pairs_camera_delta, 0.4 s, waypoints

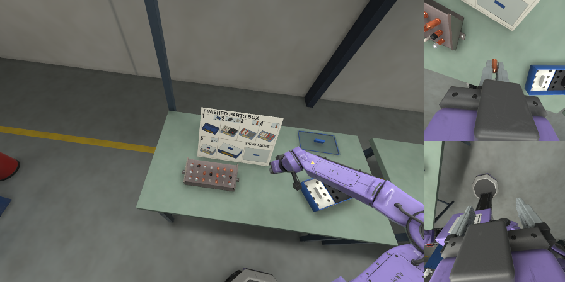R 793 537 137, -5 52 85, 56 72 -41, 94. L 287 136 815, -6 34 94, 99 -11 11, 13. Base. Camera 1795, 5 -52 -85

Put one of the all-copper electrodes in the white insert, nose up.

R: position x=+0 y=+0 z=+0 | L: position x=+161 y=+29 z=+33 rotation rx=-7.9 ry=-2.8 rz=-6.5 grip=-13 | base forward=+0 left=+0 turn_left=+0.0
